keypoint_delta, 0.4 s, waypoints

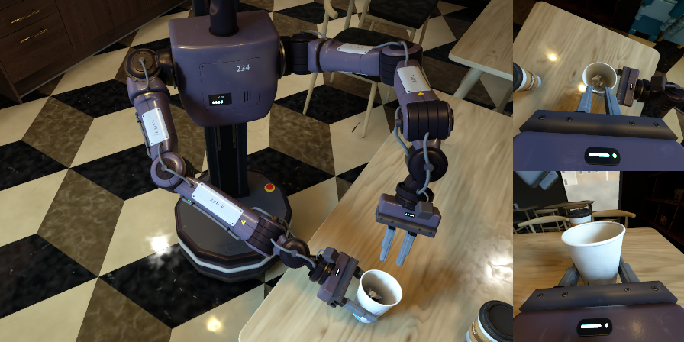R 268 829 362, 85 21 -48, -49 0 -87, 64. L 280 703 404, -18 87 -46, -94 -2 33, 22. Camera 1644, 0 74 67, 100 0 0

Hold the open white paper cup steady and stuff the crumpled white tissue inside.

R500500500497500496502500504 L505472541497484475497482475
